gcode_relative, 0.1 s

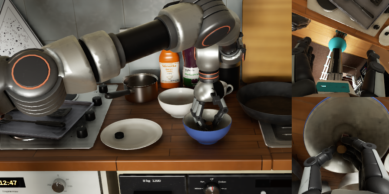R 438 -715 46, 0 0 -100, 0 100 0, 23, tips 0 -18 144, 23 11 144, 0 22 148, -23 11 144. L 532 -30 380, 0 0 -100, 0 -100 0, 126, tips 0 76 145, 23 -74 147, 0 -74 147, -23 -74 147. Base. Camera -669 -344 668, 90 -14 -41, -19 -98 -7

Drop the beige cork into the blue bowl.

T1 G91 G1 X-0.4 Y0.1 Z3.9 A0.0 B0.0 C0.0 S33.2
T1 M100 (thumb) 0.0 -3.0 0.5
T1 M100 (index) 0.0 4.9 0.5
T1 M100 (middle) 0.0 1.9 -0.1
T1 M100 (ring) 0.0 4.9 0.5
